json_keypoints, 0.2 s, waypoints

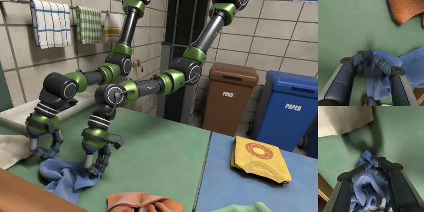R 685 -226 838, 3 0 -100, -98 21 -3, 0, tips 0 -7 145, 12 7 148, -12 1 145. L 669 -39 837, 3 0 -100, 100 0 3, 0, tips 0 10 146, 12 -5 148, -12 -6 147. Base. Camera 1011 264 1273, -86 -29 -43, -36 93 8
{"right": {"points": [682.2, -225.1, 958.2, 695.2, -227.6, 838.5, 675.7, -223.4, 837.9], "thumb": [0.0, -7.3, 145.3], "index": [11.5, 7.0, 147.6], "middle": [-11.5, 1.0, 144.8]}, "left": {"points": [664.9, -38.9, 956.7, 678.6, -38.8, 837.1, 658.6, -38.8, 836.5], "thumb": [0.0, 9.5, 146.3], "index": [11.5, -5.4, 148.0], "middle": [-11.5, -5.8, 147.3]}, "base": [0.0, 0.0, 0.000]}

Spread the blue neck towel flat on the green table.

{"right": {"points": [660.9, -219.6, 995.9, 681.0, -223.8, 877.3, 661.5, -219.6, 875.5], "thumb": [0.0, 4.2, 139.7], "index": [11.5, -5.1, 142.5], "middle": [-11.5, -3.3, 142.6]}, "left": {"points": [645.3, -36.5, 995.6, 666.3, -36.1, 877.0, 646.4, -36.1, 875.2], "thumb": [0.0, -5.2, 139.6], "index": [11.5, 6.4, 142.9], "middle": [-11.5, 4.2, 142.7]}, "base": [0.2, 0.0, 0.000]}
